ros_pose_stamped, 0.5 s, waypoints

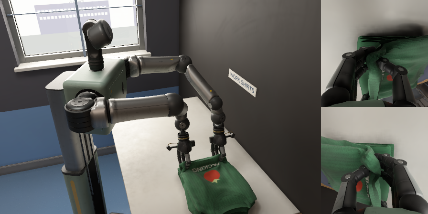R 444 73 887, 14 -27 -95, -41 86 -30, 6, tips 0 -11 143, 23 7 145, 0 13 147, -23 8 145. L 621 157 886, 12 -27 -96, 41 -87 29, 6, tips 0 9 142, 23 -6 144, 0 -15 147, -23 -9 145. Base. Camera 515 -1035 1874, -16 86 -49, 99 16 -2
right_pose: {position: {x: 0.4437, y: 0.0731, z: 0.8865}, orientation: {x: -0.220, y: 0.964, z: -0.147, w: 0.037}}
right_gripper: {position: 0.0061}
right_thumb: {thumb_x: 0.0000, thumb_y: -0.0107, thumb_z: 0.1432}
right_index: {index_x: 0.0230, index_y: 0.0069, index_z: 0.1450}
right_middle: {middle_x: 0.0000, middle_y: 0.0131, middle_z: 0.1471}
right_ring: {ring_x: -0.0230, ring_y: 0.0077, ring_z: 0.1450}
left_pose: {position: {x: 0.6206, y: 0.1569, z: 0.8863}, orientation: {x: 0.966, y: 0.214, z: 0.028, w: 0.144}}
left_gripper: {position: 0.0064}
left_thumb: {thumb_x: 0.0000, thumb_y: 0.0091, thumb_z: 0.1424}
left_index: {index_x: 0.0230, index_y: -0.0058, index_z: 0.1443}
left_middle: {middle_x: 0.0000, middle_y: -0.0151, middle_z: 0.1472}
left_ring: {ring_x: -0.0230, ring_y: -0.0087, ring_z: 0.1452}
base: {forward: 0.0000, left: 0.0000, turn_left: 0.000}

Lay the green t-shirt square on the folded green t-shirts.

right_pose: {position: {x: 0.4419, y: 0.0759, z: 0.8871}, orientation: {x: -0.221, y: 0.966, z: -0.130, w: 0.029}}
right_gripper: {position: 0.0060}
right_thumb: {thumb_x: 0.0000, thumb_y: -0.0137, thumb_z: 0.1438}
right_index: {index_x: 0.0230, index_y: 0.0131, index_z: 0.1462}
right_middle: {middle_x: 0.0000, middle_y: 0.0133, middle_z: 0.1462}
right_ring: {ring_x: -0.0230, ring_y: 0.0135, ring_z: 0.1462}
left_pose: {position: {x: 0.6196, y: 0.1620, z: 0.8859}, orientation: {x: 0.968, y: 0.214, z: 0.026, w: 0.127}}
left_gripper: {position: 0.0073}
left_thumb: {thumb_x: 0.0000, thumb_y: 0.0146, thumb_z: 0.1439}
left_index: {index_x: 0.0230, index_y: -0.0138, index_z: 0.1463}
left_middle: {middle_x: 0.0000, middle_y: -0.0141, middle_z: 0.1462}
left_ring: {ring_x: -0.0230, ring_y: -0.0137, ring_z: 0.1462}
